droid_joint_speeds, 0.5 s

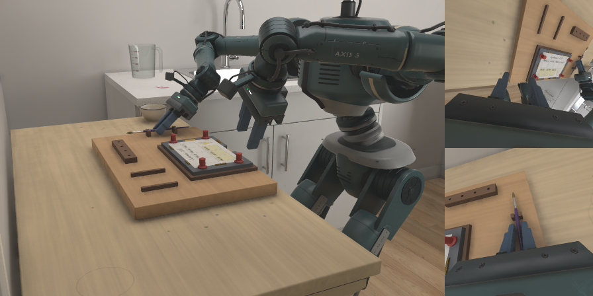R joints 86 64 -102 130 -151 68 86, 489 -244 48, 74 -4 -67, -6 -100 0, 14. L joints 111 58 -105 86 126 -83 23, 491 266 168, -2 -47 -88, -5 -88 47, 40. Torso joints 340. Base. Camera 937 1016 427, -44 -84 -31, -89 46 0

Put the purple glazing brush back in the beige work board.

[0.09, 0.02, 0.07, 0.04, 0.15, 0.06, -0.08, 0.63, 0.00, 0.00, 0.00, 0.00, 0.00, 0.00, 0.00, 0.64, 0.000, 0.000, 0.000, 0.000]
